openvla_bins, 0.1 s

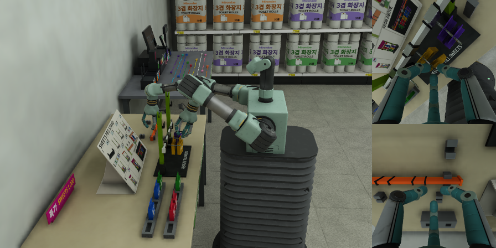R -213 13 2226, -7 89 45, -59 33 -74, 32, tips 0 -24 147, 20 12 147, -21 12 146. L -21 50 1921, -33 83 45, 43 -29 86, 16, tips 0 16 147, 14 -8 146, -13 -8 146. Base. Camera 1052, -3 -90 -44

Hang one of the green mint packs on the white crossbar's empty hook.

128 128 128 128 128 128 58 128 128 128 128 128 128 128 128 128 128 130 128 126 131 136 29 128 128 128 128 128 128 128 128 128 128 128 128
